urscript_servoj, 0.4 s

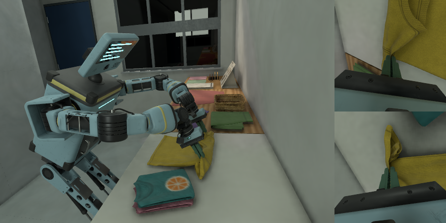R joints 124 24 -102 84 -111 67 -23, 663 -115 61, 46 0 -89, -89 0 -46, 3. L joints 125 30 -104 87 -110 65 150, 663 157 61, 45 0 -89, -89 7 -45, 2. Torso joints 357. Base. Camera 724 -956 556, -22 92 -31, 97 21 -7
servoj([2.1637, 0.4171, -1.7873, 1.4703, -1.9409, 1.1719, -0.3948]) # right
rq_move(247) # right
servoj([2.1824, 0.5176, -1.8124, 1.5154, -1.9196, 1.1308, 2.6143]) # left
rq_move(250) # left
set_torso([0.357])
set_base([0.000, 0.000, 0.0000])

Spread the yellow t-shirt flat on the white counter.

servoj([2.1761, 0.2856, -1.7158, 1.1077, -1.7155, 1.2629, -0.7027]) # right
rq_move(255) # right
servoj([2.1934, 0.3874, -1.7451, 1.1771, -1.6952, 1.2306, 2.3147]) # left
rq_move(247) # left
set_base([0.000, 0.000, 0.0001])
